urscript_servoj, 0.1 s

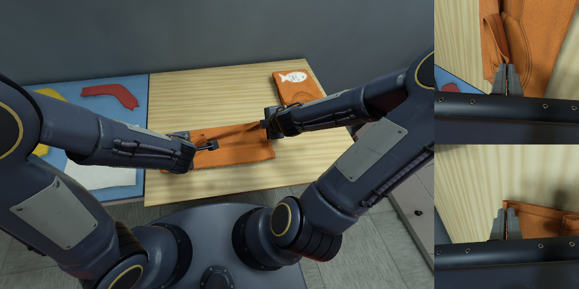R joints 22 23 12 130 -132 18 19, 457 -264 39, 58 0 -82, -82 0 -58, 3. L joints -47 28 -6 136 -89 33 30, 370 49 75, 55 0 -83, -83 0 -55, 2. Torso joints 457. Base. Camera 38 -11 654, 50 -7 -87, -15 -99 0
servoj([0.3843, 0.4053, 0.2166, 2.2718, -2.2981, 0.3220, 0.3364]) # right
rq_move(248) # right
servoj([-0.8117, 0.4965, -0.1067, 2.3679, -1.5573, 0.5717, 0.5194]) # left
rq_move(250) # left
set_torso([0.457])
set_base([0.000, 0.000, 0.0000])

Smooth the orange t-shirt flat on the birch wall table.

servoj([0.5005, 0.4441, 0.3250, 2.3028, -2.4845, 0.4066, 0.4773]) # right
rq_move(253) # right
servoj([-0.8232, 0.5921, -0.1090, 2.4212, -1.8270, 0.6075, 0.8420]) # left
rq_move(254) # left
